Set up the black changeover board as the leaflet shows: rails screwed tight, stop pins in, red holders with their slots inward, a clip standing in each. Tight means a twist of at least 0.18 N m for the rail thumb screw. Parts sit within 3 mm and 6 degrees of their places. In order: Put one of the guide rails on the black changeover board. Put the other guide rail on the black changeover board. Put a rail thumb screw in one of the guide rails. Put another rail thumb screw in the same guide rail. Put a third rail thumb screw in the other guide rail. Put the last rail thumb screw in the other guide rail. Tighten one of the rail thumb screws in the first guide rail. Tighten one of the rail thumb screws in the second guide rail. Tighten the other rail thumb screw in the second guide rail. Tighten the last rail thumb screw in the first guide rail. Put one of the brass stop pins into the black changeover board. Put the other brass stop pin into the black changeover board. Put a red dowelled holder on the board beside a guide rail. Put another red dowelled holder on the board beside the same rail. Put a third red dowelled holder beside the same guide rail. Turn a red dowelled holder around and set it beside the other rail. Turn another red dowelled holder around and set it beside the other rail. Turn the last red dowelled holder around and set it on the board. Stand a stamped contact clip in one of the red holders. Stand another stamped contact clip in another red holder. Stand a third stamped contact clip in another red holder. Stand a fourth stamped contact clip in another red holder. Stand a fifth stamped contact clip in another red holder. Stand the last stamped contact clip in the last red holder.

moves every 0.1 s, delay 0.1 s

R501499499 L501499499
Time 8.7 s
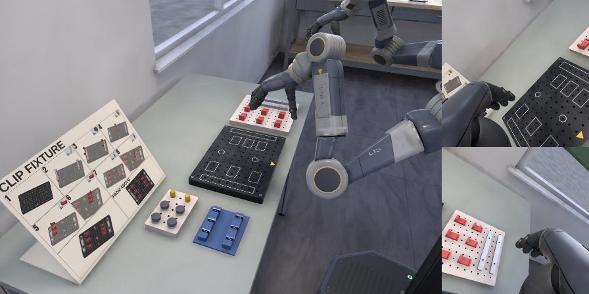C536 R598597545500600500418500557096t515488623i521606624m504606625r487607622l472604602e664605553 L544614455500600500582500443096t515512623i521394624m504394625r487393622l472396602e568626395

R501497499 L501497499
R501492499e500493500 L501492499e500493500
R501485499e500486500 L501485500e501485500
R501478500e500480500 L501478500e500479500
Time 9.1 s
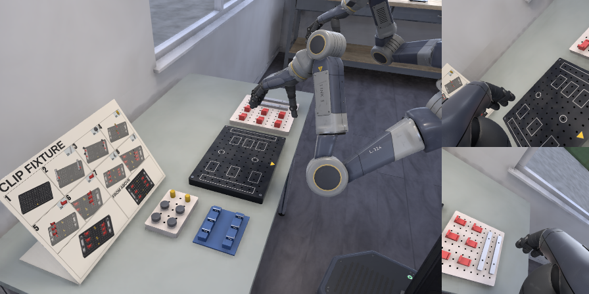C536 R598594545500600500418500557096t515488623i521606624m504606625r487607622l472604602e664603553 L544612455500600500582500443096t515512623i521394624m504394625r487393622l472396602e568624395

R502474499e498476500 L502474499e498476502
R501475499e498477500 L501474499e498477502
R501478500e500479500 L501478499e500479501
R501479500e500479500 L501480500e500479500
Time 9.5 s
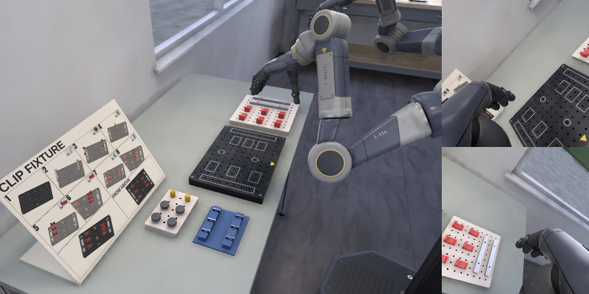C536 R598583545500600500418500557096t515488623i521606624m504606625r487607622l472604602e664591553 L544600455500600500582500443096t515512623i521394624m504394625r487393622l472396602e567612396

R501480499e500480500 L501480500e500480500
R501479499e500480500 L501479499e500480500
R501478499e500480500 L501479499e500480500
R502480499e500481500 L501480499e500480500
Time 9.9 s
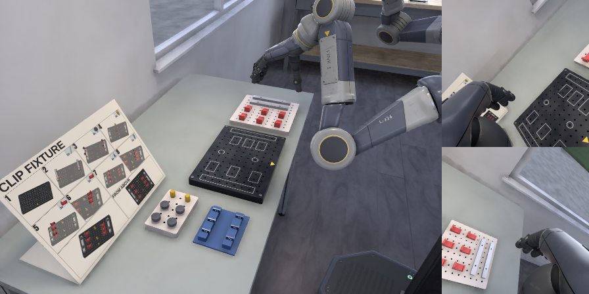C536 R598575545500600500418500557096t515488623i521606624m504606625r487607622l472604602e664584553 L544592455500600500582500443096t515512623i521394624m504394625r487393622l472396602e567605396

R502481499e500482500 L501481499e501482500
R501485500e502485499 L501485499e503484499
R501492500e502491499 L502492500e503491498
hold
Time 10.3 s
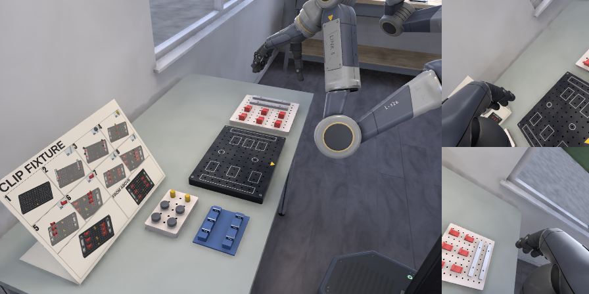C536 R598567545500600500418500557096t515488623i521606624m504606625r487607622l472604602e664576553 L544585455500600500582500443096t515512623i521394624m504394625r487393622l472396602e568597395

L501499499
hold
hold
hold
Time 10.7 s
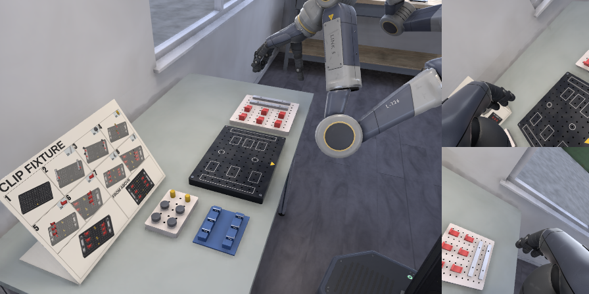C536 R598568545500600500418500557096t515488623i521606624m504606625r487607622l472604602e664575553 L544585455500600500582500443096t515512623i521394624m504394625r487393622l472396602e568596395

B503500502
B510499507
B519499513
B529499519
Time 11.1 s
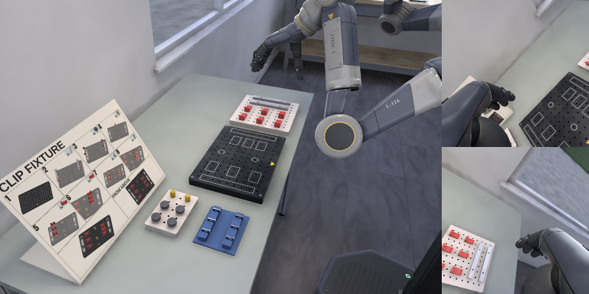C536 R595567545500600500417500556096t515488623i521606624m504606625r487607622l472604602e662575554 L542584454500600500583500445096t515512623i521394624m504394625r487393622l472396602e567596395

B537499524
B543498528
L499500500 B546498531
B548498532
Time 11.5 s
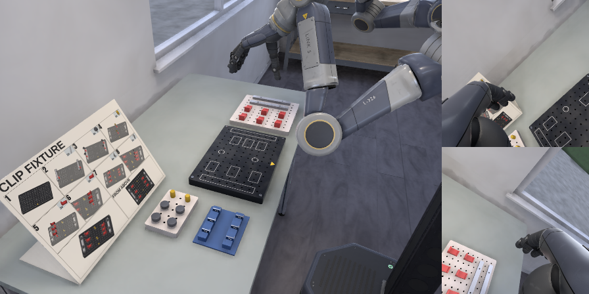C536 R567568550500600500412500548096t515488623i521606624m504606625r487607622l472604602e633575564 L523585454500600500588500452096t515512623i521394624m504394625r487393622l472396602e554596397

B548499532
B547499531
B543499529
B536498525
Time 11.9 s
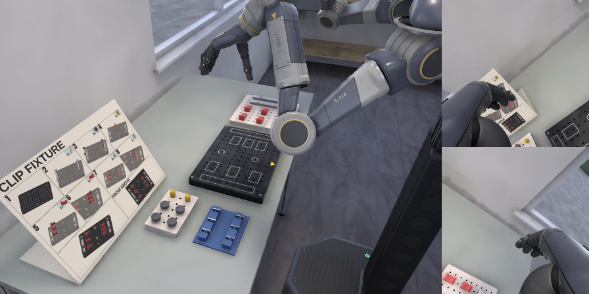C536 R543568550500600500408500540096t515488623i521606624m504606625r487607622l472604602e610575570 L507585451500600500592500460096t515512623i521394624m504394625r487393622l472396602e544596397

B529499519
B520499513
B511499507
hold
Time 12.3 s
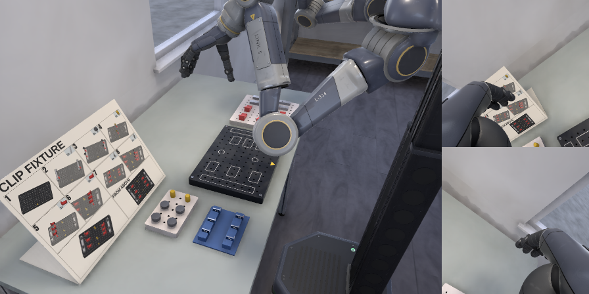C536 R527568550500600500406500535096t515488623i521606624m504606625r487607622l472604602e591575573 L496585449500600500594500465096t515512623i521394624m504394625r487393622l472396602e535596396

hold
hold
hold
hold
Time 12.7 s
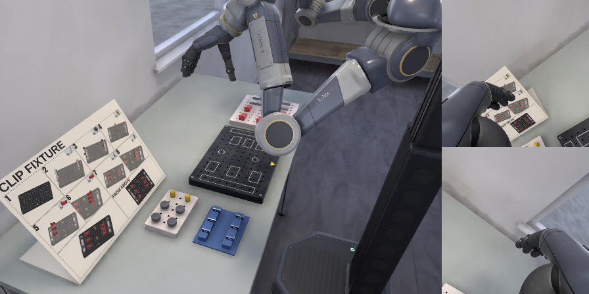C536 R528567549500600500406500535096t515488623i521606624m504606625r487607622l472604602e590575573 L497584448500600500594500465096t515512623i521394624m504394625r487393622l472396602e535596396

hold
hold
hold
hold
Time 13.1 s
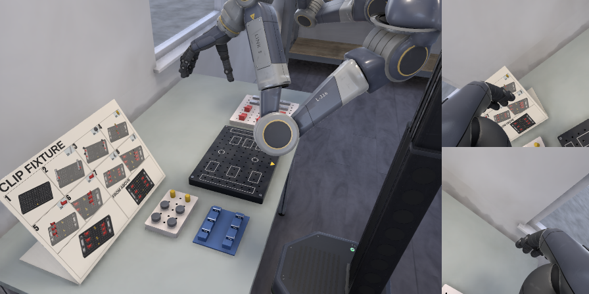C536 R527568550500600500406500535096t515488623i521606624m504606625r487607622l472604602e590575573 L497585449500600500594500465096t515512623i521394624m504394625r487393622l472396602e535596396

hold
hold
Li501500500r500508501l500501501
Li502500500m501500500r500538496l502520507
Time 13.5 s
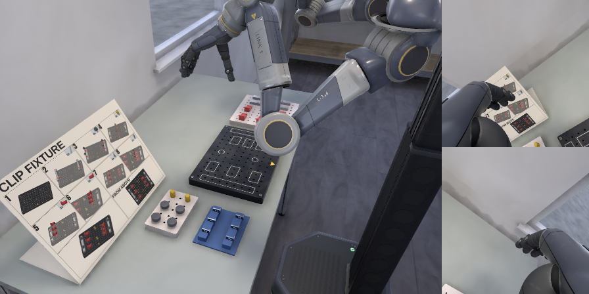C536 R528567549500600500406500535096t515488623i521606624m504606625r487607622l472604602e590575573 L497585449500600500594500465096t515512623i521394624m504394625r488395622l472396602e535596396

Li502500500m502500500r502563471l505552498
Lr502554450l507563471
Lr502527451l505542452
Lr501505473l502513461
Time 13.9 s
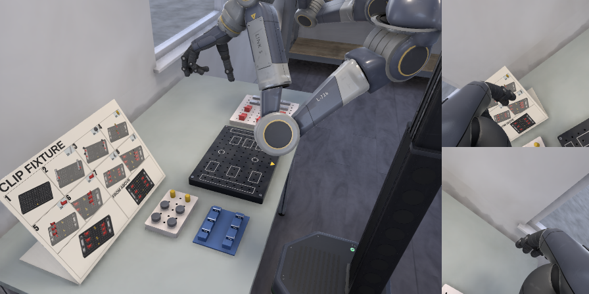C536 R528567549500600500406500535096t515488623i521606624m504606625r487607622l472604602e590575573 L497584449500600500594500465096t515512623i523394624m506394625r490460576l479462578e535596396

Ll500500482
Lr501500498
Lr500500498l501500498
Ri501500500r500492501l500499501
Ri502500500m501500500r500462496l502480507
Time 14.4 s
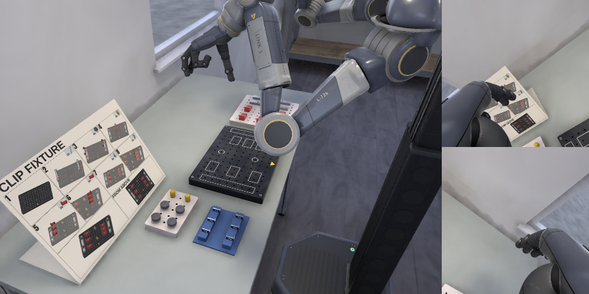C536 R528567549500600500406500535096t515488623i521606624m504606625r487607622l472604602e590575573 L497585449500600500594500465096t515512623i523394624m506394625r490460567l479461560e535596396

Rm502500500r502437471l505448498
Ri502500500r502446450l507437471
Rr502473451l505458452
Rr501495473l502486464
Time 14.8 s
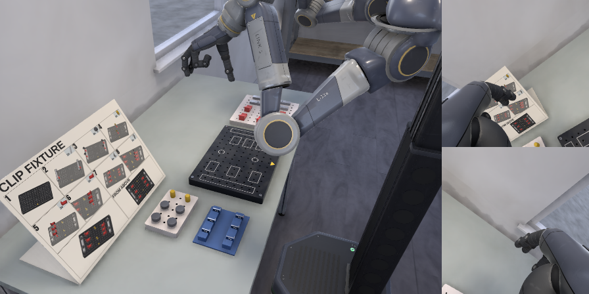C536 R528567549500600500406500535096t515488623i524605624m506606625r489541584l478543589e590575573 L497585449500600500594500465096t515512623i523394624m506394625r490460566l479461560e535596396

Rl500500482
Rr500501497l500501495
R501501500t500508501i500489501m500492500l501501496 L501501500t500492501i501511501m500508500
R501505499t500512501i500485501m500488500r500500499e504501503 L501505500t500488501i501515501m500512500e502501495
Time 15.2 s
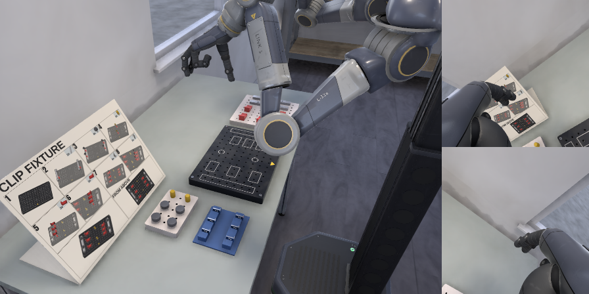C536 R528567549500600500406500535096t515488623i524605624m506606625r490540567l478539561e590576573 L497585449500600500594500465096t515512623i523395624m506394625r490460566l479461560e535596396

R502505499t500512501i500487500m500488500e505500504 L502505500t500488501i500513500m500512500e503501494
R502502500t500512500i500489500m500488500 L502502499t500488500i500511500m500512500
Rt500513500i500488500m500488500 Lt500487500i500512500m500512500
Rt500513500i500488500m500488500 Lt500487500i500513500m500512500
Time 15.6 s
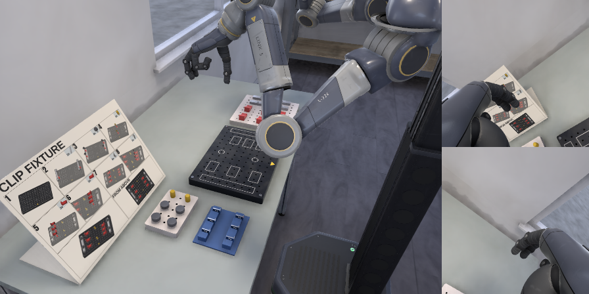C536 R528569549500600500406500535074t515502624i524589625m506592625r490540566l479539560e592576574 L497586449500600500594500465074t515498624i524411625m506408625r490460566l479461560e536596395

Rt500512500i500488500m501488500 Lt500488500i500512500m500512500
Rt500511500i500489500m501488500 Lt500489500i500505500m500512500
Rt500510500i500495500m500489500 Lt500491500i500505500m500507500
R502498499t500507500i500496500m500495500 L502499499t500498500i500504500m500505500
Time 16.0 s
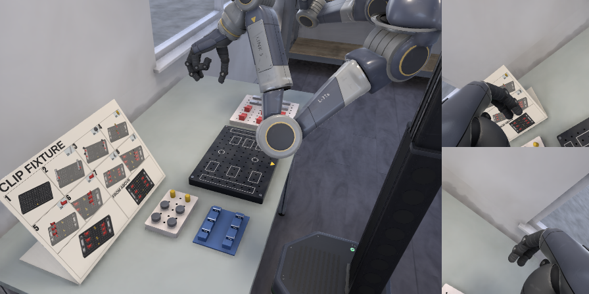C536 R528569549500600500406500535040t515518624i524572626m507575625r490540566l479539560e592576574 L497586449500600500594500465041t515482624i524426625m506425625r490460566l479461560e536597395

Rt500503500m500496500 Lt500497500m500503500
R502499499t500499500i500499500m500499500
Rt500505499i499496499m500495499r500500499l500500499 Lt501488498i499505499m500506498r500499498l500500498
Rt500502500i500499500m500499500l500499500 Lt500498500i500501500m500502500r500499500l500499500
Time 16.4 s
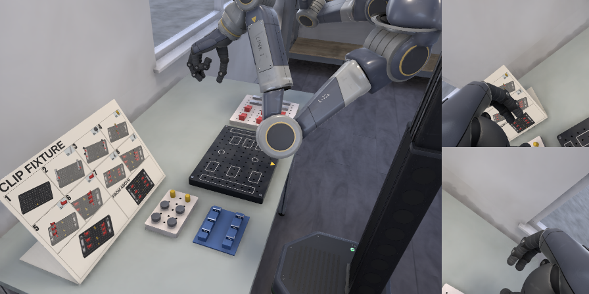C536 R528569549500600500406500535032t515522624i524570625m506570625r490540566l479539560e591576574 L497586449500600500594500465034t515478624i524430625m506429625r490460566l479461560e536597395

Rt500505499i500498499m500498499l500500499 L501499500t500501500i500499500m501499500l500500501
Rt500499500i500502500m500502500l500500501 L497500500502498500500r500500501l500500501
L486502500505494501500e502506505
Rr500500501 L472506499509489501500e505513511
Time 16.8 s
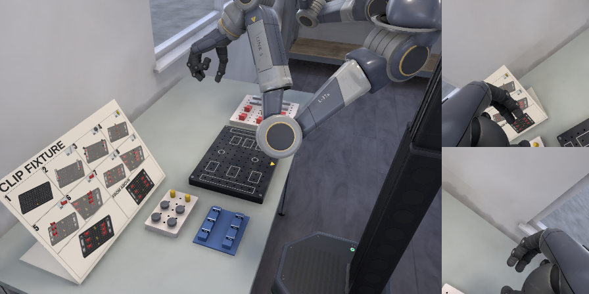C536 R528569549500600500406500535028t515526624i523568625m506568625r490540566l479539559e591576574 L495586449500600502595501468032t515476624i524430625m507429625r490459566l479461560e536598396

L459513496512484501500e509520517
L449525489512479501500e515525520
L445541480510475501500e519528522
L448559470506473500500e524530523
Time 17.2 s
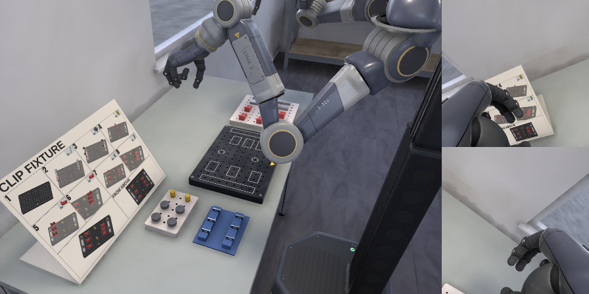C536 R528569549500600500406500535030t515525624i523569625m506569625r490540566l479539560e591576574 L479593447497599517599504490033t515477624i524429625m507429625r490460566l479461560e540605401

L458575463501474498500e527530523
L472586459495478497500e529527521
L487589460491482496500e530524518
L500584464489486496500e528519515
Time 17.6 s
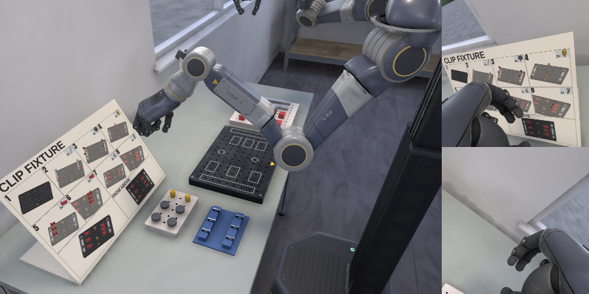C536 R528569549500600500406500535030t515525624i523569625m506569625r490540566l479539560e591576574 L459629430495599516596500530033t515477624i524429625m507429625r490460566l479461560e554619413

L509571471489491497500e525515511
L511552479491495497500e518510508
L509531487494498498500e510505505
L504512495
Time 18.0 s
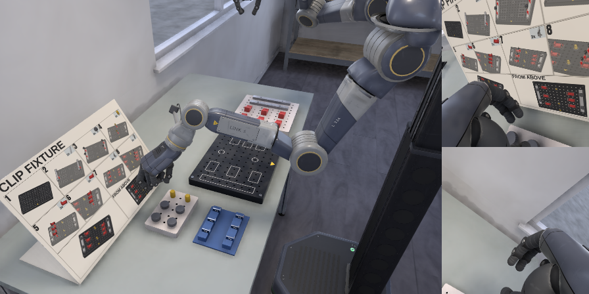C536 R528569549500600500406500535030t515525624i523569625m506569625r490540566l479539560e591576574 L461655419500600503591499540033t515477624i524429625m507429625r490460566l479461560e561624416

hold
hold
hold
R502500500
R502502502500499499500
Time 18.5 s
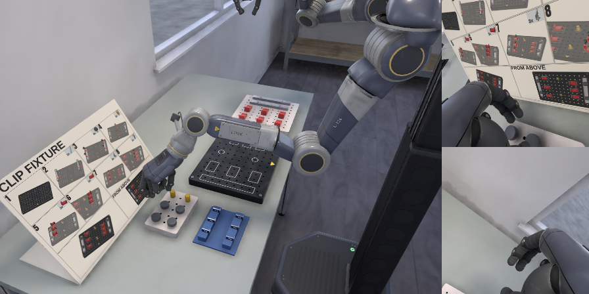C536 R528569549500600500406500535030t515525624i523569625m506569625r490540566l479539560e592576574 L462659417500600500591500541033t515477624i524429625m507429625r490460566l479461560e563624416

R502504506501497498500
R502507509501495497500e502507499
R502510512501493495500e501511497
R503513514501491494500e502512497
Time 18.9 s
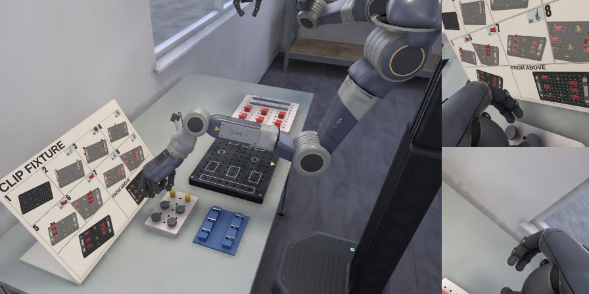C536 R528572553504600501405504530030t515525624i523569625m506569625r490540566l479539560e593577574 L462658417500600500591500541033t515477624i524429625m507429625r490460566l479461560e563624416

R504516517502489494500e505514498
R506519520502488493500e506515498
R507522522501487493500e506517496
R508525523501485493500e507519495
